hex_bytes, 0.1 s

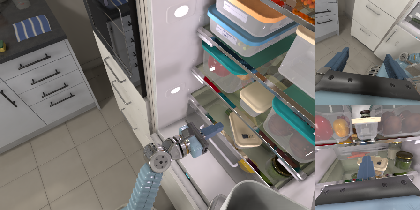R 181 606 311, 90 3 44, 44 -12 -89, 0. L -674 863 94, 50 43 75, 87 -17 -47, 94. Camera 938, -2 83 55, 100 3 0

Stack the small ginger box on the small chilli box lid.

70989D8857B277B867FFD800800800800800800000
